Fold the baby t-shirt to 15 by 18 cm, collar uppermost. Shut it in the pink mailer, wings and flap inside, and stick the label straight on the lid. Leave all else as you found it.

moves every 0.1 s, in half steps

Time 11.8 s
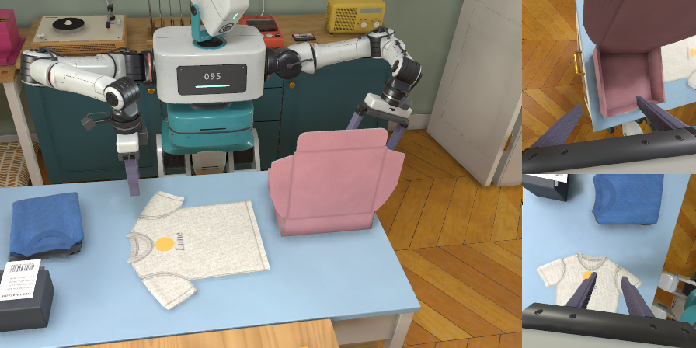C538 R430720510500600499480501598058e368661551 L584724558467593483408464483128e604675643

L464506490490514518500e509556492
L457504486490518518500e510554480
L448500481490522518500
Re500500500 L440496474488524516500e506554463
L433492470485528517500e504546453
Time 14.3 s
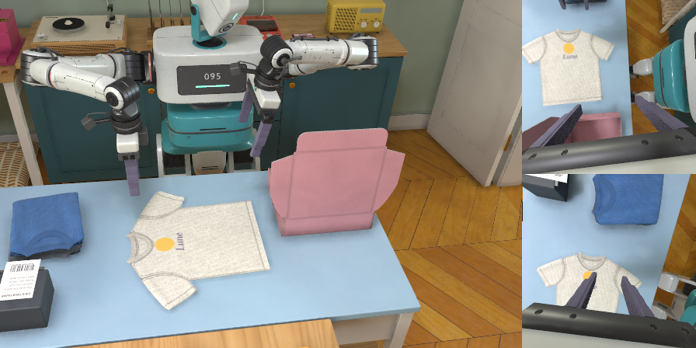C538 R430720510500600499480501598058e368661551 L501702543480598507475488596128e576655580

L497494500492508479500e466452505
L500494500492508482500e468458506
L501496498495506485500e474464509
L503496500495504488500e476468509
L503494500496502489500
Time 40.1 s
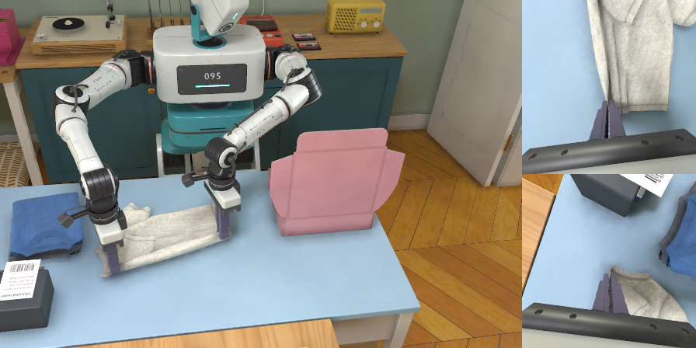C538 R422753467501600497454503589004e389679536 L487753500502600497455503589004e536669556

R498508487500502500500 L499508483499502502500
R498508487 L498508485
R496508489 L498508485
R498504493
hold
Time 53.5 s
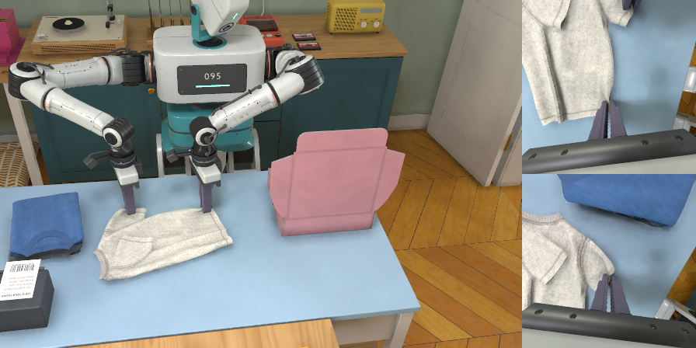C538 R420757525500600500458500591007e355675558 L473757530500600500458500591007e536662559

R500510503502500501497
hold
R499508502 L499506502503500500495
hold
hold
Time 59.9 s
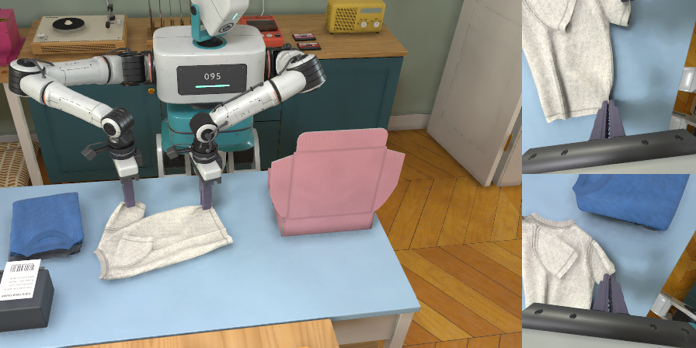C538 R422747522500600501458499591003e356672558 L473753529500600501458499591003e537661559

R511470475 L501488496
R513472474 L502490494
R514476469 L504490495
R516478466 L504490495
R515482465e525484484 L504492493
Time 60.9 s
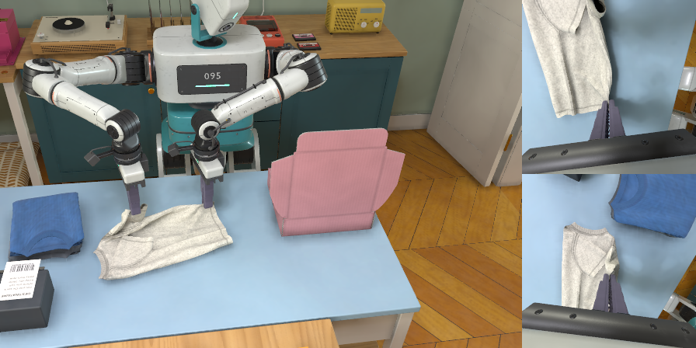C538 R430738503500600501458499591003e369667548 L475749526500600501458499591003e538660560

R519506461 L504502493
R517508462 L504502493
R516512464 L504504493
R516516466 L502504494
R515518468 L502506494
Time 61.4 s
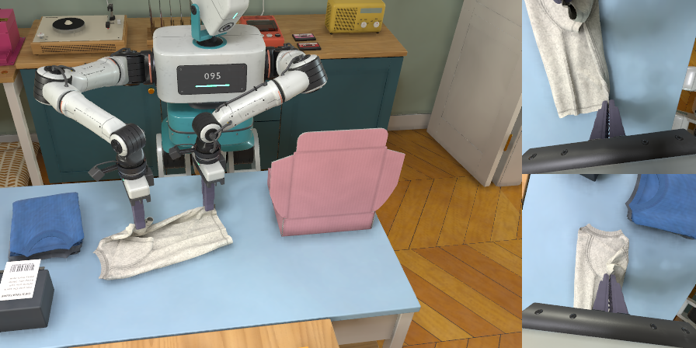C538 R435741493500600501458499591003e378668543 L476750524500600501458499591003e539661559

R512520471 L502508494
R511524475 L501510496
R510528480 L501510496
R507530483 L503510497
R505530486 L501510498
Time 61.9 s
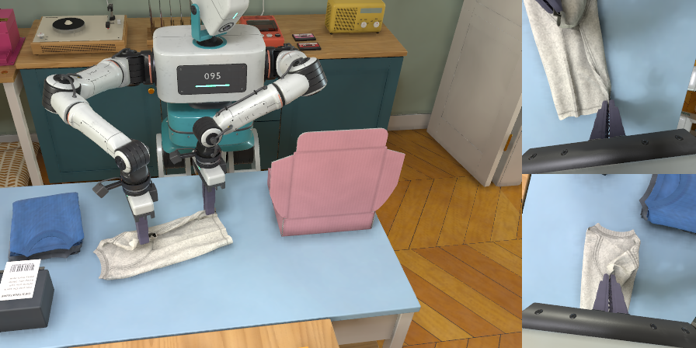C538 R437748488500600501458499591003e384672539 L476753523500600501458499591003e539663559

R505530491 L501510498
R504528493e505506497 L500510500e494498500
R503518497 L500506500
R500506500 L498502499
hold
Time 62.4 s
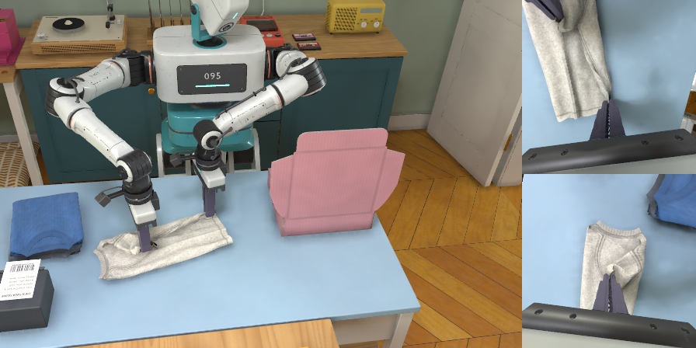C538 R438753486500600501458499591003e385674538 L476755523500600501458499591003e538663558

hold
R498496506498500499500 L504498495498500499500
R495494512 L505496491
R492494515 L505496488
R492496515 L504498490500500500511
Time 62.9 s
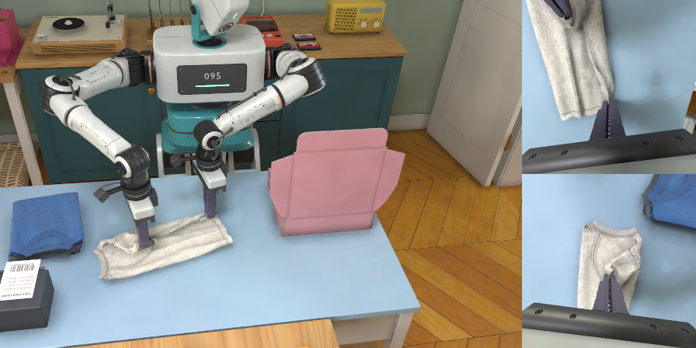C538 R437752489501600500458500591003e383673539 L477754521500600500458500591003e538663558

R492498515 L504500493
R494500513 L502502494
R496500507 L502502494
L501502496
L503500497
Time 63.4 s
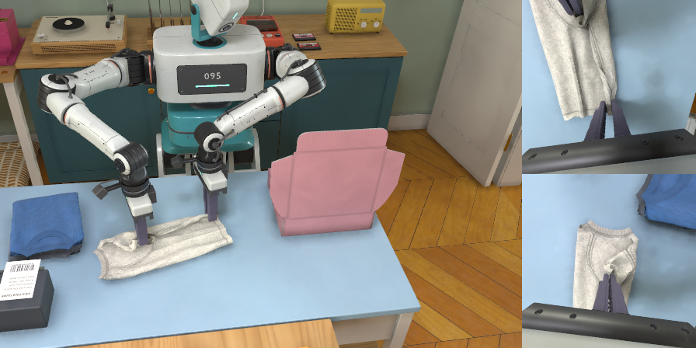C538 R436752491501600500458500591003e380673541 L478754520500600500458500591014e538664558

L503500497
L502500494
L502500494
L504502493
L505502491
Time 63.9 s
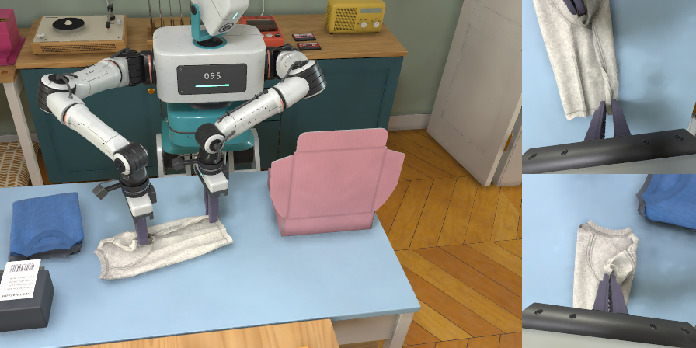C538 R436752491500600500458500591003e380673541 L479754518500600500458500591014e538664558

L505502488
L505500488
L505492488
L504482490
L502470494
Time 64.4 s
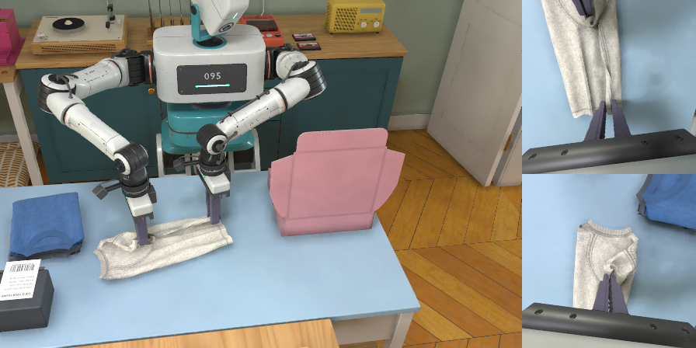C538 R436752491500600500458500591003e380673541 L480752515500600500458500591014e538665558

L501458496
L503444497e498470511
L501440498
L499460502
hold
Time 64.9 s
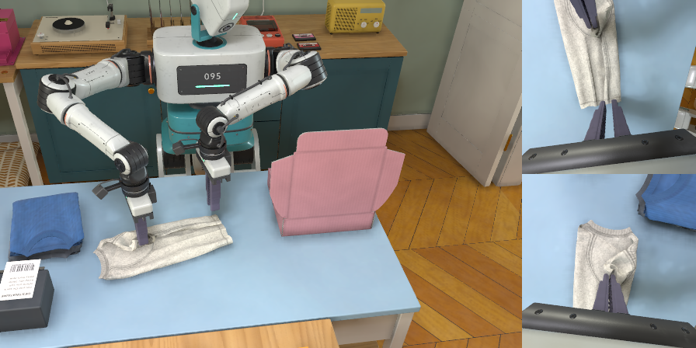C538 R436752491501600500458500591003e380673541 L480740515500600500458500591014e538659560

hold
hold
R499500504
R498502506499500502514
hold
R499500502
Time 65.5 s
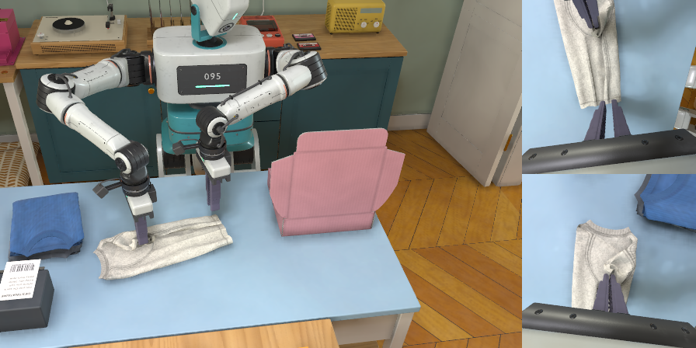C538 R436752492500600499458500591003e380673541 L480740515500600500458500591014e538659560

hold
hold
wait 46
R501500498
hold
R503500497
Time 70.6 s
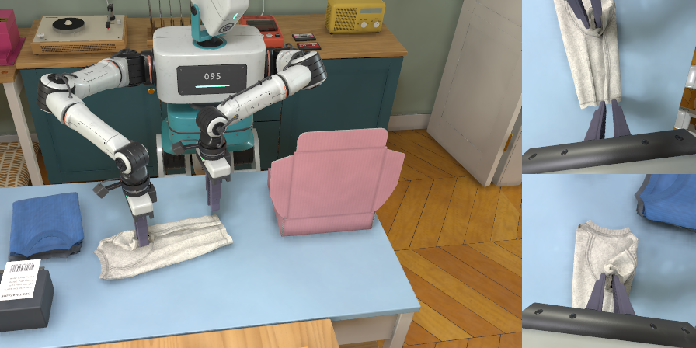C538 R436752492500600500458500591017e380673541 L480740515500600500458500591014e538659560

R501498496
R501496496
R502494494
R502488494
R501478496
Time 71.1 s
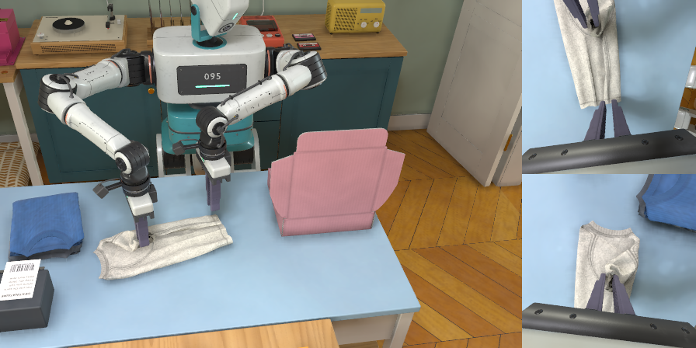C538 R436750490500600500458500591017e381673540 L480740515500600500458500591014e538659560

R501468496
R503464497
R501476498
R500492500
hold
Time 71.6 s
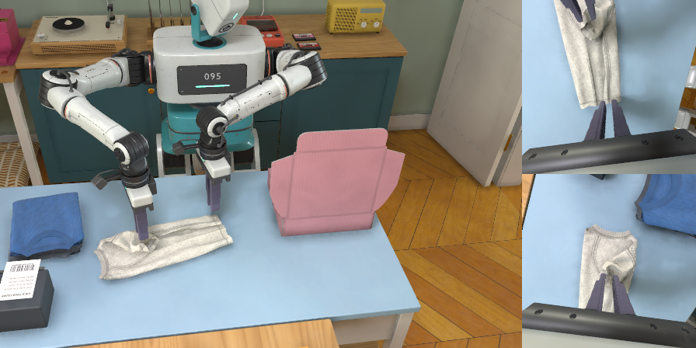C538 R437744490500600499458500591017e381670541 L480740515500600500458500591014e538659560

hold
R493484496500488500505 L521478521496504499504
R487468491500474500510 L542454543494508498508
R487458491500470500500 L550444552494508498500
R485462490502470501515 L547448552496508499511e558456543
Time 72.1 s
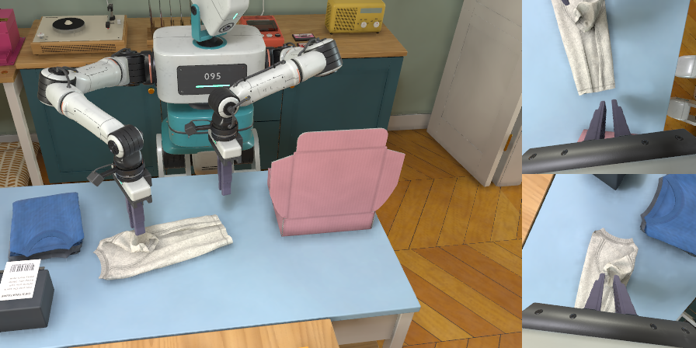C538 R434737488500600500443500582031e381669541 L488731523501600495463505593018e548652566

R484464488500470500500 L550448552496508499500e557458547
R485464490500470500500 L553450552497508497500
R485474492500470500500 L562464541497506497500
R487488491500468500500 L571480531497504497503
R485494490500468500500 L577488525498504499500e564500546
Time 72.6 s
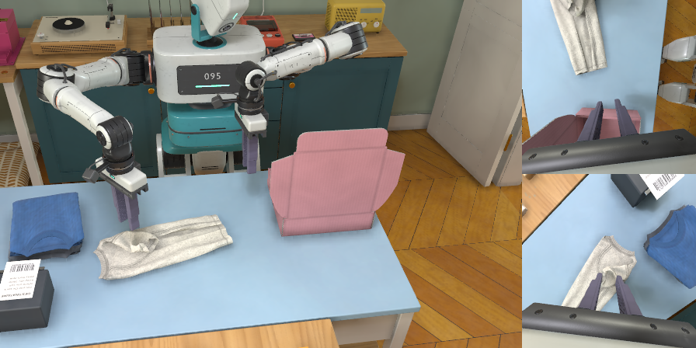C538 R430730486500600500421500562032e380667542 L505721535502600491469510594028e566645579

R487496491500468500503 L577490525498504499500e561502549
R487496491500470500500 L577490525498504499500e561508551
R485496492500470500500 L577490525497504497500e559514554
R487496494500468500500 L577488525497506497500e557518556
R487494494500468500500 L577488525497506497504e553520558
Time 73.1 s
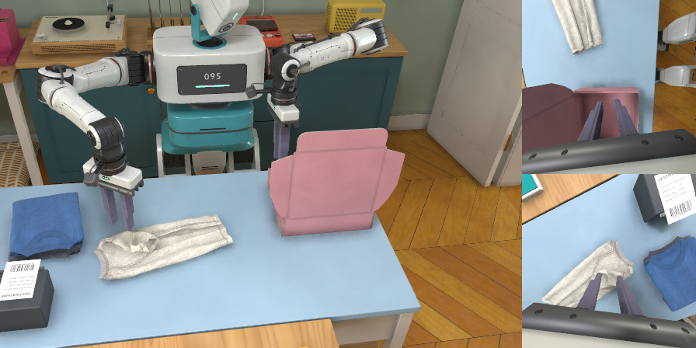C538 R426729483501600500406501535035e379668542 L526718541503599487473513595028e583648593

R487494491499468502500 L577488525e550524558
R487494491499470502500 L577490525498504499505e546528559
R488494492500470500500 L577490525497504497500
R487494491500468500500 L577488525497504497506
R485496492500468500500 L577488525497504497500
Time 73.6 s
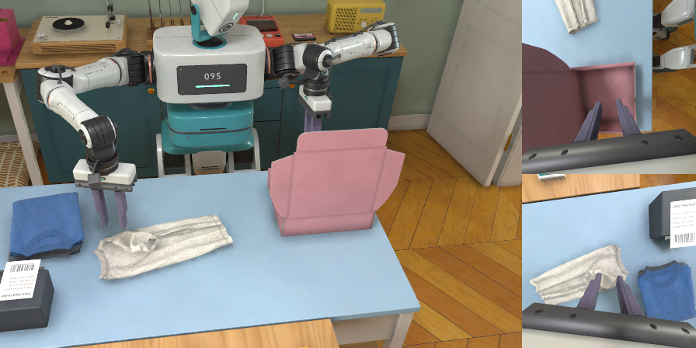C538 R422727481501600500400501506035e379668542 L548715548503599484477516596034e596657610

R485496492502468501503 L577490525497504497500
R485494492500470500500 L577490525497504497500
R488494492500470500500e502492501 L576488522497504497503
R487494491499468502500 L575488524497504497500
R487494491499468502500 L577488525497504497500
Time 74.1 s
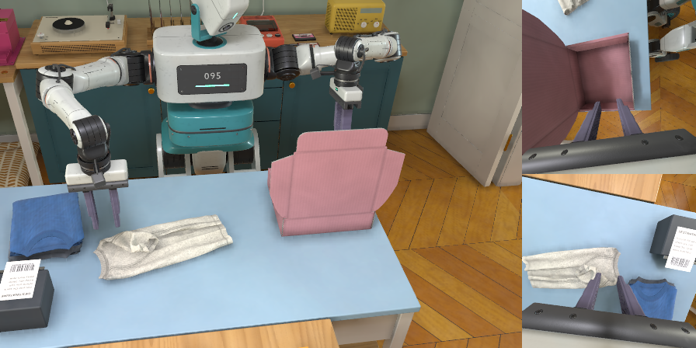C538 R419726479500600500403500476038e379668542 L569712555503598481481520596037e604670626

R487494491500470500500 L577490525498504499500
R487494491500472500500 L571490522498504499500
R493498496500482500500 L543494514
R497500500 L514498505
L500498500500500497500
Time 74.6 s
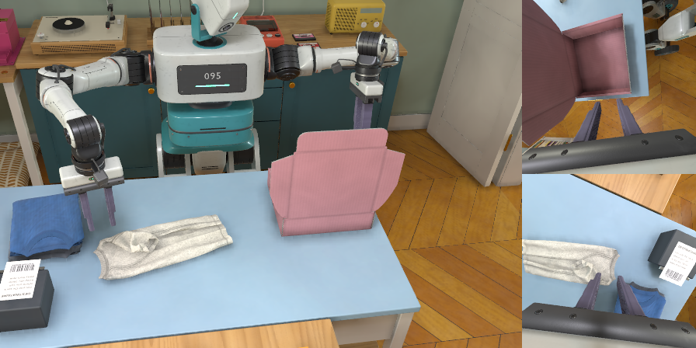C538 R416725478500600500408500460038e379668542 L581710558503598479484521596037e606678634

R500500500500500500500
L500500500
R503504503500500500494
R514520523500502500500
R527540545500506500487
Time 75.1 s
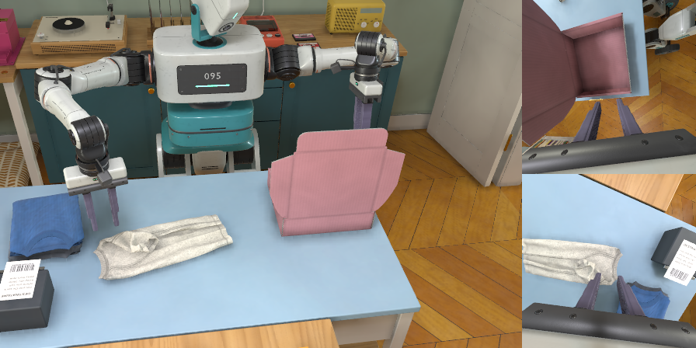C538 R419728481500600500408500461038e378668543 L581710558504598479484521596037e606678634

R532548555500506500500
R533550556500506500488
R533550556500506500500
R530548553500506500500
R526546537
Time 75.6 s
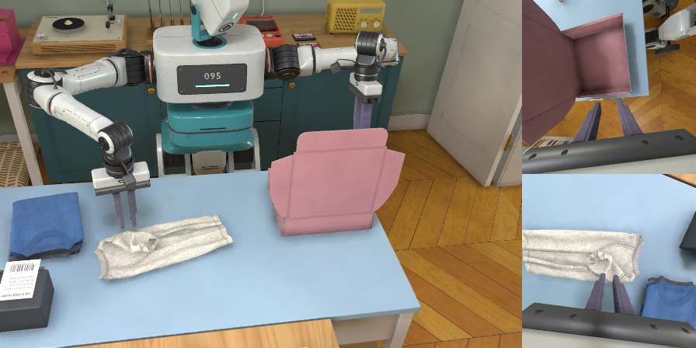C538 R427741496499600499406499467018e371673545 L581710558504598479484521596037e606678633

R523544520
R521544513
R519540509e508508494
R515526498
R512510484
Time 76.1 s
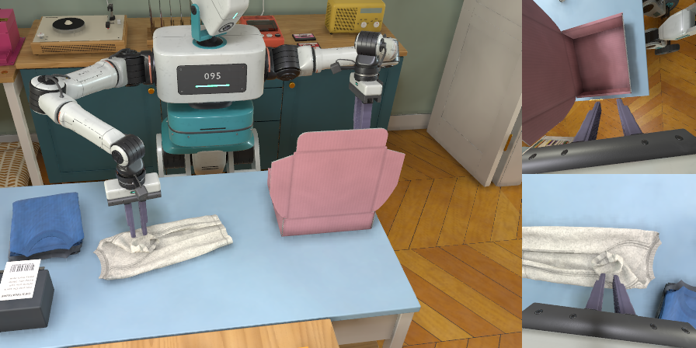C538 R432751497500600500406499467018e373676543 L581710558504598479484521596037e606678633

R511504478
R510504477
R509504478
R509504478
R511504475
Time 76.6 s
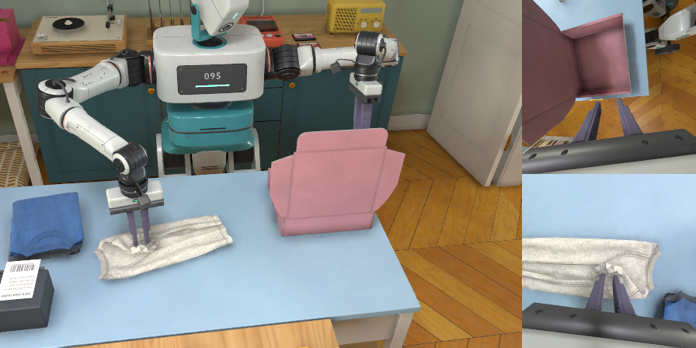C538 R435752491500600500406500466018e378677541 L581710558504598479484521596037e606678633

R512502471
R514502469
R514502469
R512502471
R511500472
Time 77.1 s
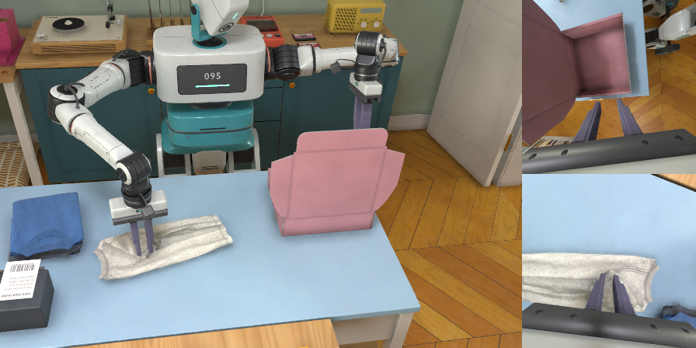C538 R438753483500600500406500466018e386678537 L581710558504598479484521596037e606678633

R506488478
R499476486
R495468488
R495470490
R497482495
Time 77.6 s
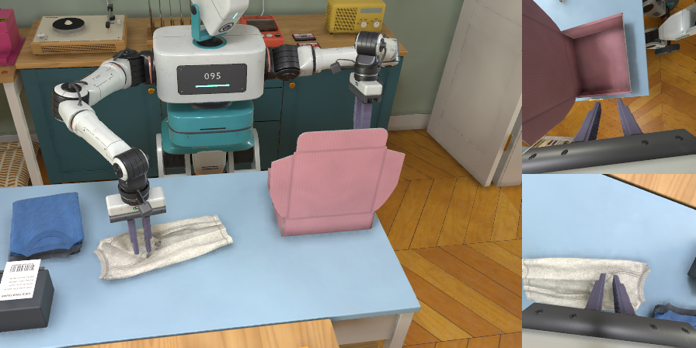C538 R438746479500600500406500466018e389677537 L581710558504598479484521596037e606678633

hold
hold
R474500499500500500508
R447500496500500500517
R436502494
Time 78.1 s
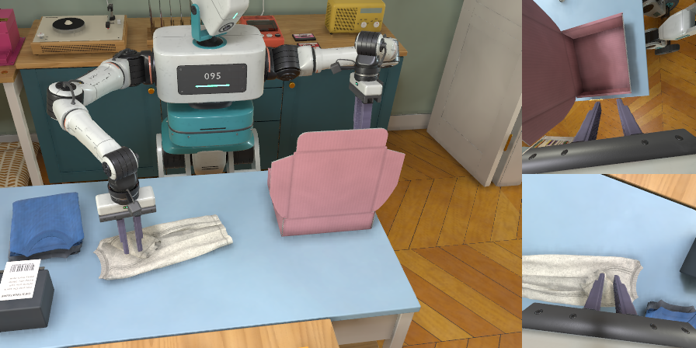C538 R431746479500600500406500466032e386676538 L580710558504598479484521596037e606678634

R437502495500500500522
R439500497
R442502497
R460510497
R479520500e492500503
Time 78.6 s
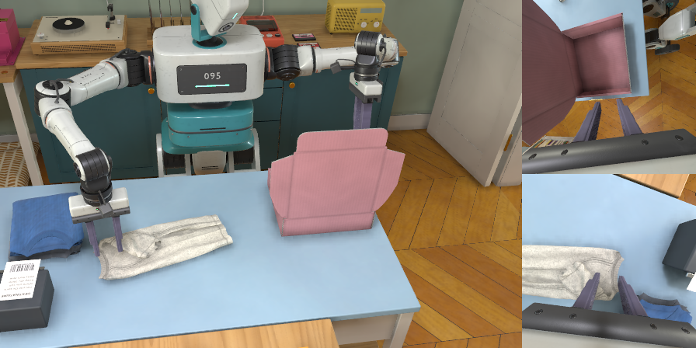C538 R417748478500600500406500466043e377678541 L580710558504598479484521596037e606678633

R486526501
R487524499
R486526501
R489524501
R493514499
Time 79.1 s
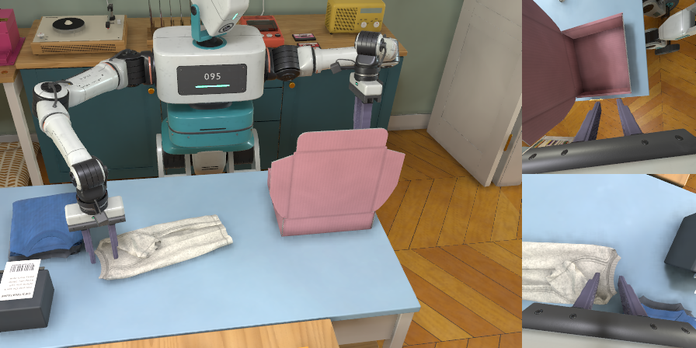C538 R414754478500600500406500466043e375680542 L581710558504598479484521596037e606678633

R497504500
R500500500
hold
hold
hold
R502502501502500494500
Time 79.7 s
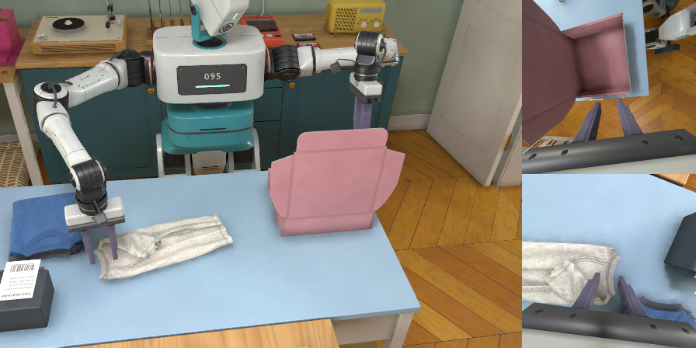C538 R414755478500600500406500466043e374680542 L581710558504598479484521596037e606678633

R502504501505500491500
R500506500505500488500
R503504500505500488500
R502502501
hold
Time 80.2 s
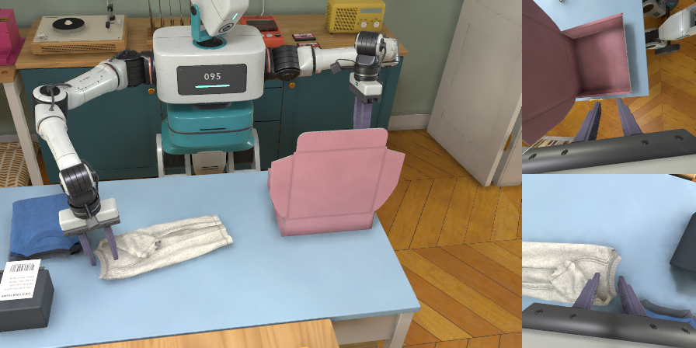C538 R414756478508600504406509467043e374682542 L581710558504598479484521596037e606678633

hold
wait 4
R500502500
R500506500
R500508500
R500506500500500500492
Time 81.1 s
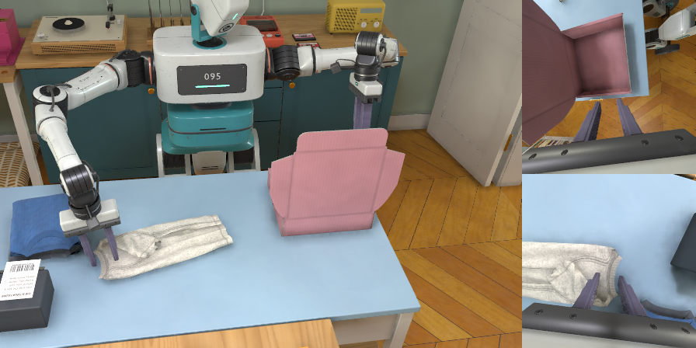C538 R414756478508600504406509467043e374682542 L581710558504598479484521596037e606678633

R502504501
hold
R500502500
R498502499500500500490
R500504500
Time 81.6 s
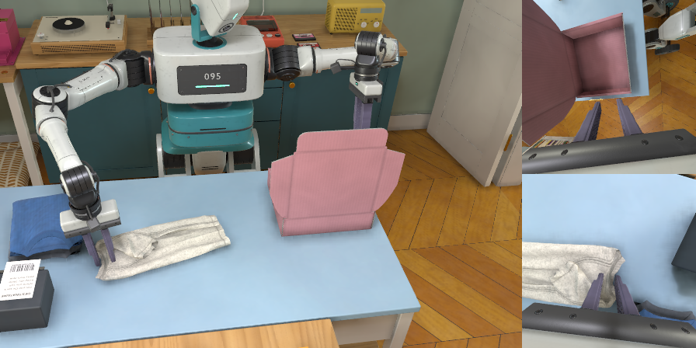C538 R414757478508600503406509467026e374683542 L581710558504598479484521596037e606678633

R500506500
R500506500
R500506500500500500490
R500508500500500500490
R497508500502500501494
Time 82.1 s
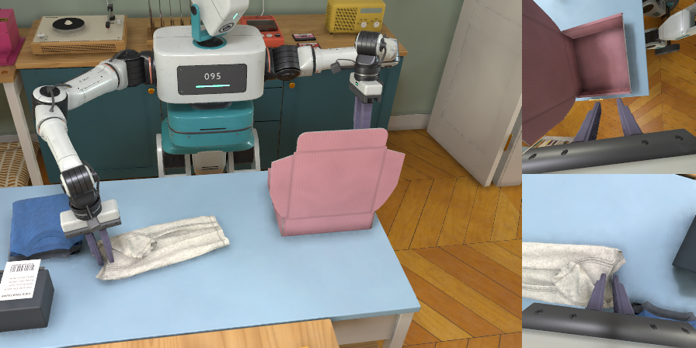C538 R414757478509600503406510467016e373683542 L581710559504598479484521596037e606678633

hold
R497508500502500501494
R497510500
R497510500499500502495
R497508500500500503495
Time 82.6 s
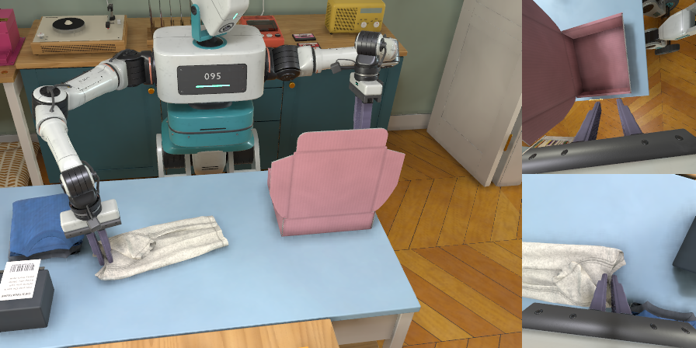C538 R415757478509600503406510466010e373683542 L581710559504598479484521596037e606678633

R497510500502502501495
hold
hold
hold
R496508502
hold
R497510500
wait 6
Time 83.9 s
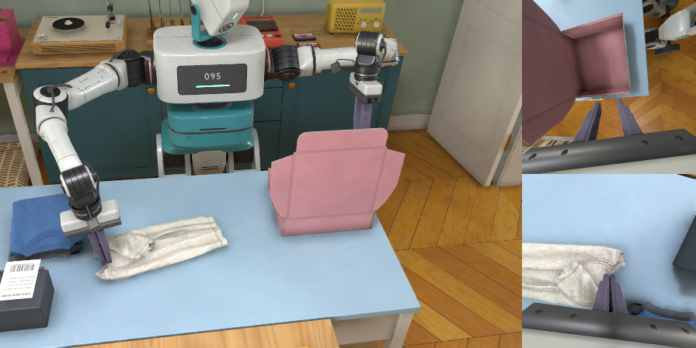C538 R415757478509600503406510467003e374683542 L581710559504598479484521596037e606678633

hold
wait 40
R500480500499498507500
R500460503497498513500
R506452502494498513500
R509454505495498512500
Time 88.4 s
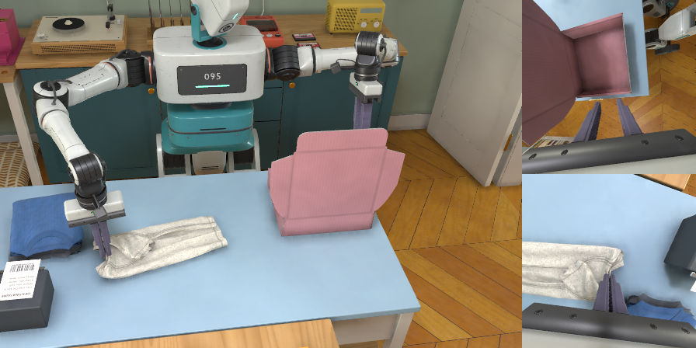C538 R415749479501600501406502466003e375679542 L581710558504598479484521596037e606678633

R513456506496498510500
R517460507496498510500
R520462510496498510500
R523464510496498510500
R525468511498498509500
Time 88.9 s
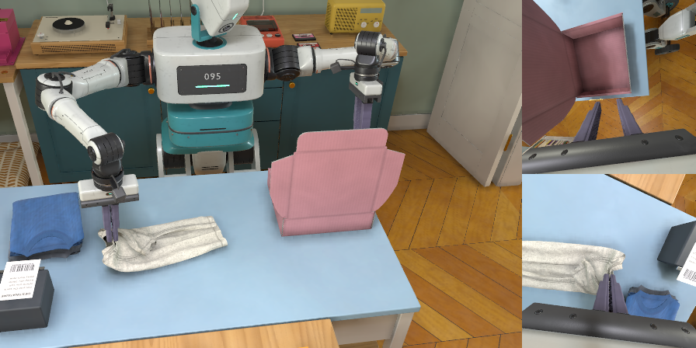C538 R421738481492600497407491464003e378672542 L581710558504598479484521596037e606678633

R529470512498500509500
R532472515496500510500
R534472516496498510500
R536476516496498510500
R538478517496498510500
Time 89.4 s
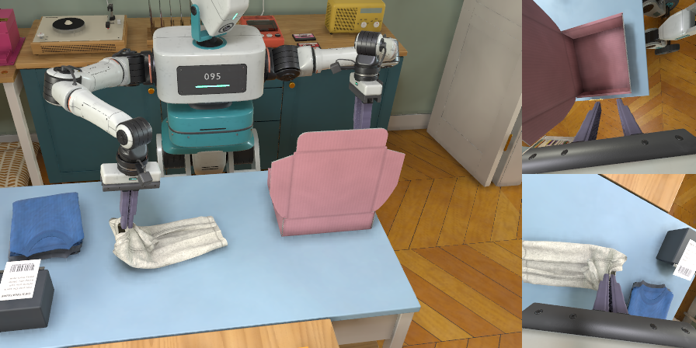C538 R430731485483598493409481464003e385667540 L581710558504598479484521596037e606678633

R539482519496498510500
R541484517496498510500e538480496
R542486519496498510500e540480498
R545488521498498509500e541486496
R545492521498500509500e544488496
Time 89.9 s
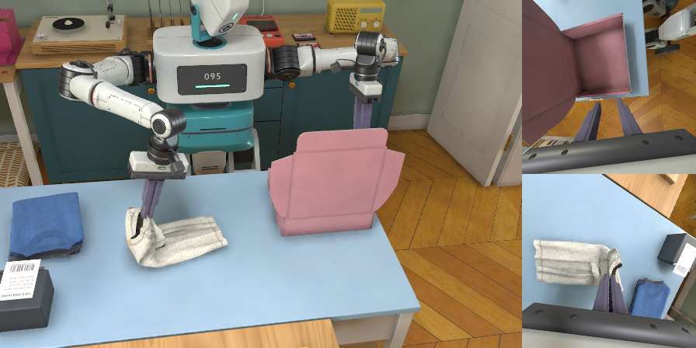C538 R442727490474596490412472463003e395663539 L581710558504598479484521596037e606678633

R545494518495500509500
R545496518495500509500
R545500521496500510500
R545502521496500510500
R544506520496498510500
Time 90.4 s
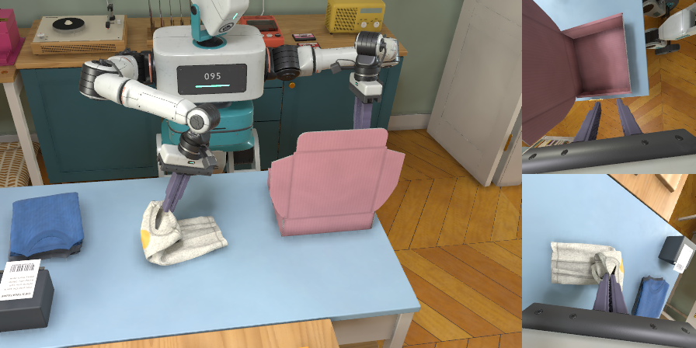C538 R454726496465593486415462464003e409661538 L581710558504598479484521596037e606678633

R542508519495500509500
R541510520495500509500
R539512519496500510500
R538514517498500509500e555496511
R536518516498500506500e549490514
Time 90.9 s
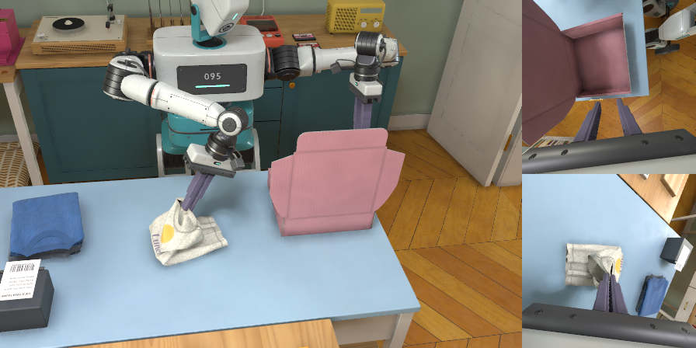C538 R465730501457589483418454466003e423661539 L581710558504598479484521596037e606678633

R535518515e542498510
R532522515
R531524514
R526526513
R523528510
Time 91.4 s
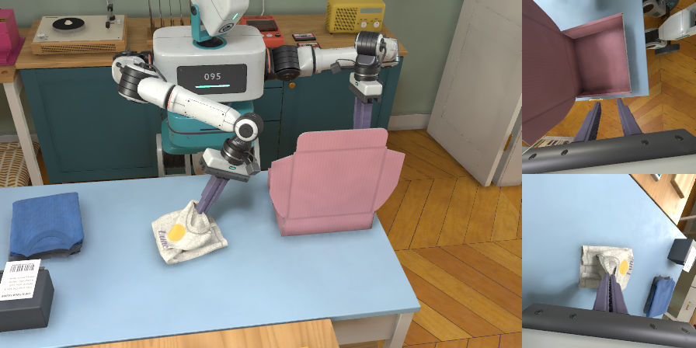C538 R473736505456588482419453466003e432663541 L581710558504598479484521596037e606678633

R520532510
R517532507
R513534506
R512538505
R507544504
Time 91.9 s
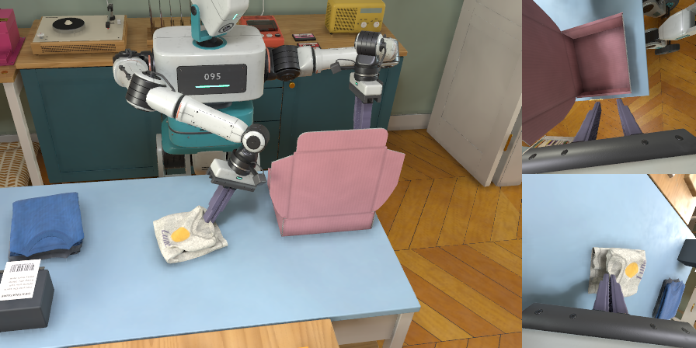C538 R477746506456588482419453466003e437668541 L581710558504598479484521596037e606678633

R506544502
R503528500499500502500
hold
hold
hold
R502498501501500498500
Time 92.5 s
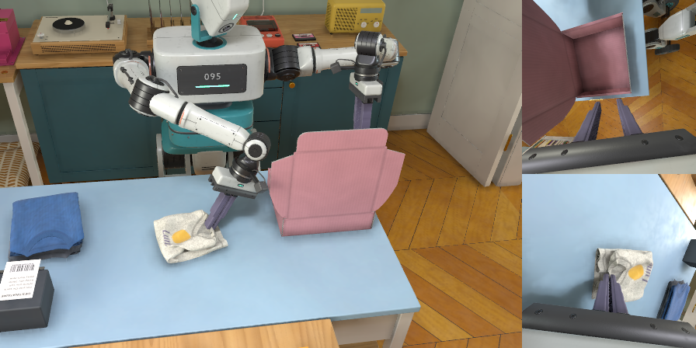C538 R478751506456588482419452466003e438672540 L581710558504598479484521596037e606678633

R503496503500500497514
R503498503
hold
R504500501
R504500501
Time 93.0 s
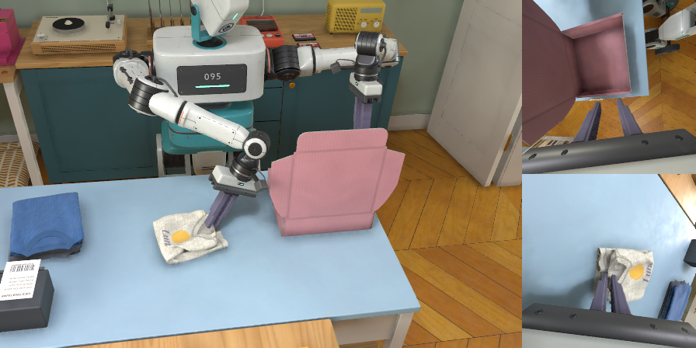C538 R478750507457588482418453466017e438672540 L581710558504598479484521596037e606678633

R506500502
R506500502
R509500505
R512500505
R514498505
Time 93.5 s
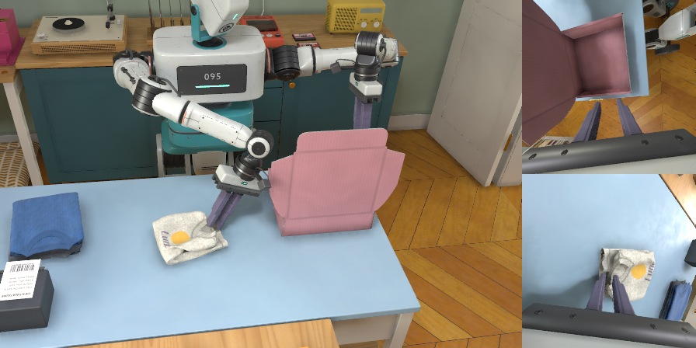C538 R481750508457588482418453466017e440672541 L581710558504598479484521596037e606678633

R516494506
R516488509
R517480507
R513466506
R509458505
